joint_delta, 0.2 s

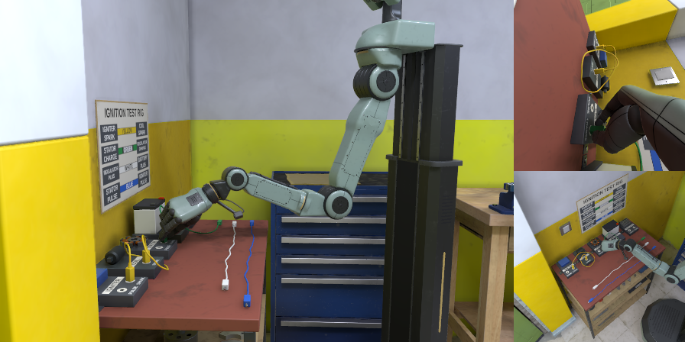R joints 4 14 98 4 -52 -54, 748 -51 50, 50 -47 -73, 78 61 14, 0, tips 17 45 147, 21 73 150, 8 54 76, -13 51 68. Torso joints 669. Base. Camera 900 1191 413, -33 -94 -14, -94 33 0

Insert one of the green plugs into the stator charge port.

R498504503494481504500t505518494i504475491m500500500r500499500 B500500500
